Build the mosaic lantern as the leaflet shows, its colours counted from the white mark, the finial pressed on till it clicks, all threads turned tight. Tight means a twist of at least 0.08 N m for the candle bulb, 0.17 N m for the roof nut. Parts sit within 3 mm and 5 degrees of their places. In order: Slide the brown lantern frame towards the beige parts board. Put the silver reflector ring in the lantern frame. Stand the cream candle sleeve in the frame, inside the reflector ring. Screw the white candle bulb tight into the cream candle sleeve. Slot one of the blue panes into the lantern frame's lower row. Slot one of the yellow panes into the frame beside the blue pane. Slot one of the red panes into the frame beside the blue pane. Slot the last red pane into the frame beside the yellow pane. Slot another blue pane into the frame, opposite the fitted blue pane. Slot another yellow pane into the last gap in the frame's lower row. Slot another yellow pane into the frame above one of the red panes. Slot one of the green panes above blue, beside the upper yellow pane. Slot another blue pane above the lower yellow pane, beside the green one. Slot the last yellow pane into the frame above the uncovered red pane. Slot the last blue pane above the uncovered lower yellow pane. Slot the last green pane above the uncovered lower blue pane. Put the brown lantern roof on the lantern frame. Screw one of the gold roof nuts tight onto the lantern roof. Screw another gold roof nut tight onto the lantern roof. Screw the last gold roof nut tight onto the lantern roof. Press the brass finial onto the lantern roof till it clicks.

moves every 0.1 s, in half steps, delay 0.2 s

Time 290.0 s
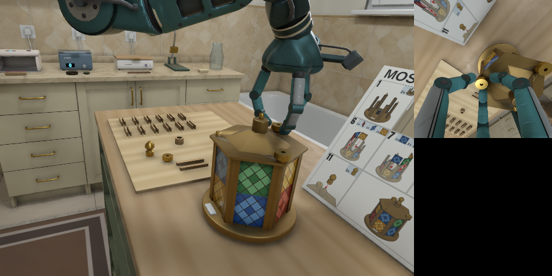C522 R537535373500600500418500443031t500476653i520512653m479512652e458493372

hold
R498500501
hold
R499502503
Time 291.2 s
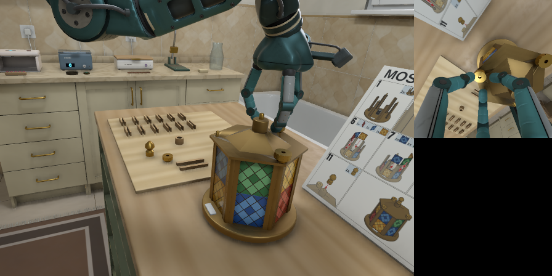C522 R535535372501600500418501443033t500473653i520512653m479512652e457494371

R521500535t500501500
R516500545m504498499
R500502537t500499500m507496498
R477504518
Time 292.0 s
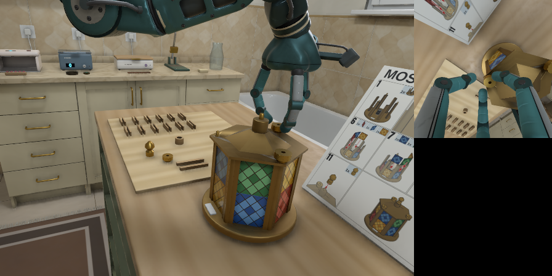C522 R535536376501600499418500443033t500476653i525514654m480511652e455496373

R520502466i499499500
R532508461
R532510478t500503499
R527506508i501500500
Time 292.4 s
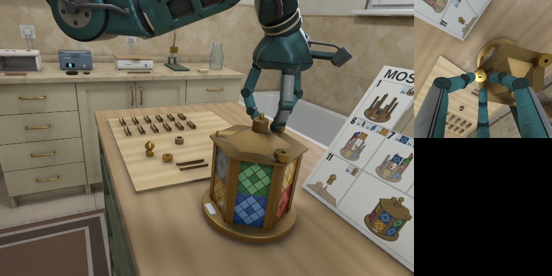C522 R535535372501600500418501443031t500474653i519511652m480511652e457494370

R521500535
R518498549
R501500540t500499500m506496498
R478504520m505497498
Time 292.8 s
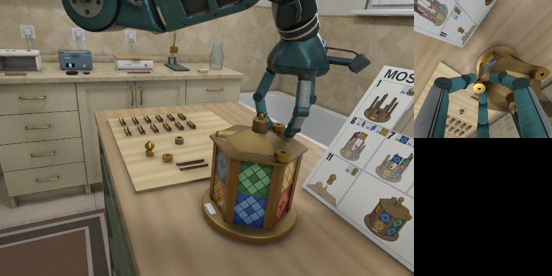C522 R539535373500600500418500443033t500477652i520512652m475514654e461491372

R461504501m501499499
R449504493
R460506482i496497499
R494502474i495497499
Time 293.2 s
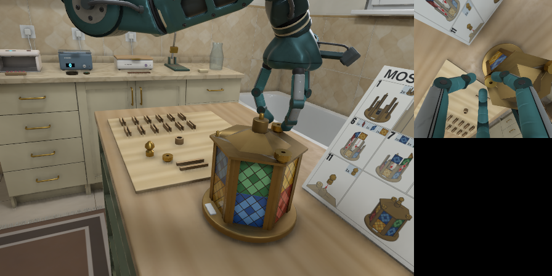C522 R536535376501600499418500443033t500476652i524514653m481511652e455496374

R520504466i498499499
R532508463t500501500
R533512480t500501500i501500500
R527508508t500501501
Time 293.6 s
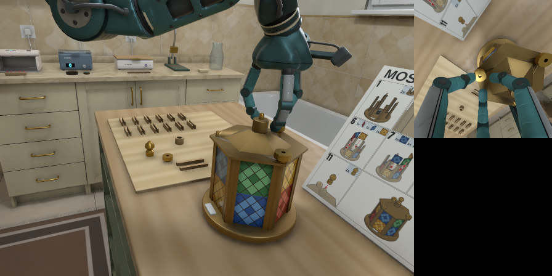C522 R534534372501600500418501443030t500476652i519511652m480511652e457494370

R521500535
R516498545
R500500537m506496499
R479504517m504498499
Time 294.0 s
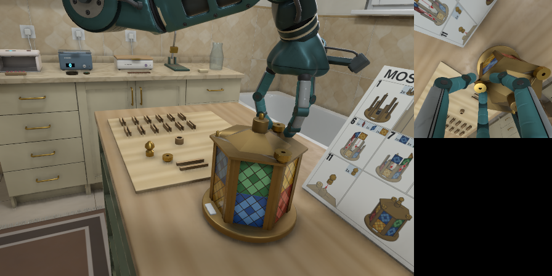C522 R539536373500600500418500443033t500477653i520512652m475514653e461491372

R461504501m501500500
R452504494
R473504492i494497498
R513500488500498500500
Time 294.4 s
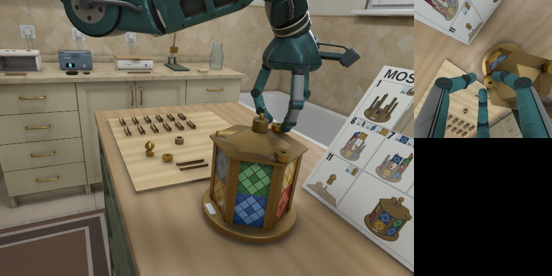C522 R535536376500600500418500443033t500477653i525514653m480511652e455496373

R528506489501474502500i498499500
R520510490501444502500
R508510494500426500500i500500501
R501502497500420500500
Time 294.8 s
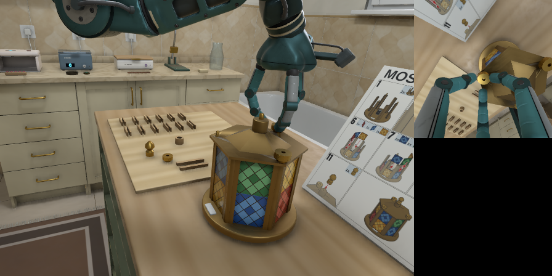C522 R536536374500600500425500434030t500477653i520512652m480511652e460492371

R497498499500420500500
R498498501502422499500
R501502502502446499500
hold
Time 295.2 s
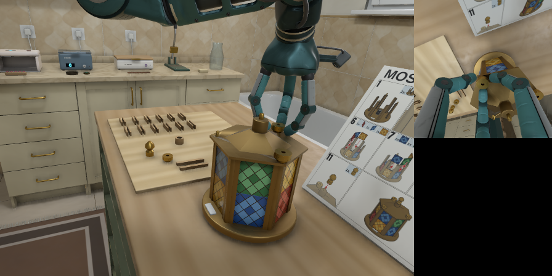C522 R536536373500600500472500404030t500477653i520512653m480511652e467483368

R502504499
R500502500500500500500
hold
hold
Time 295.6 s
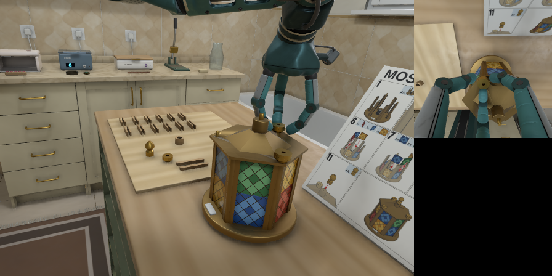C522 R536536374500600500489500401030t500477653i520512653m480511652e469481367

hold
hold
hold
hold
